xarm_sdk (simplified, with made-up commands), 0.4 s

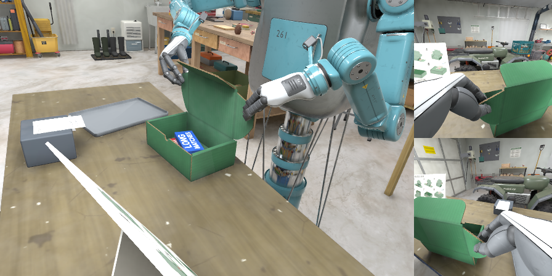R 436 -139 163, -1 67 -74, 99 -9 -9, 2, tips 15 37 125, 21 53 127, 4 55 126. L 450 144 163, 4 -67 -74, -100 -2 -3, 0, tips 14 -40 124, 19 -52 125, 4 -52 125. Base. Camera 916 543 404, -58 -67 -46, -78 63 6
right.set_servo_cartesian([436.3, -138.9, 162.6, -173.1, -41.4, 80.2])
right.set_gripper_position(18)
right.move_thumb(15.2, 37.2, 125.2)
right.move_index(21.4, 53.5, 126.6)
right.move_middle(4.1, 55.1, 125.6)
left.set_servo_cartesian([450.3, 144.2, 162.7, -177.3, -42.1, -90.9])
left.set_gripper_position(0)
left.move_thumb(14.4, -39.5, 123.6)
left.move_index(19.0, -51.6, 124.7)
left.move_middle(4.4, -51.7, 125.2)
base.move(0.0, 0.0, 0.0)

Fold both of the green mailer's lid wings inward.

right.set_servo_cartesian([443.4, -138.5, 161.4, -174.1, -42.0, 90.8])
right.set_gripper_position(0)
right.move_thumb(18.1, 64.9, 113.3)
right.move_index(19.2, 33.4, 118.3)
right.move_middle(4.1, 46.6, 121.4)
left.set_servo_cartesian([453.7, 144.3, 162.2, -180.6, -42.1, -98.1])
left.move_thumb(17.7, -63.2, 112.8)
left.move_index(19.4, -34.6, 116.8)
left.move_middle(4.8, -43.5, 121.0)
